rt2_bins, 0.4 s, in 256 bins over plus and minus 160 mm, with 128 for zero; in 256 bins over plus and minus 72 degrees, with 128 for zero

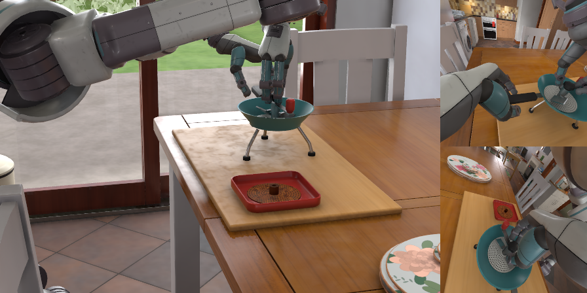R 666 -260 939, 0 0 -100, -84 -55 0, 36, tips 21 30 153, 34 86 155, 9 86 154. L 742 -99 902, -25 -56 -79, -91 41 0, 30, tips 21 -33 153, 30 -83 155, 6 -83 155. Camera -465 -1500 1406, 58 74 -34, 79 -61 1

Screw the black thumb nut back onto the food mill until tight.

0 129 128 126 128 128 128 194 128 131 128 128 124 128 128 124 128 128 128 128 128 128 128 192 128 128 128 128 128 128 128 128 128
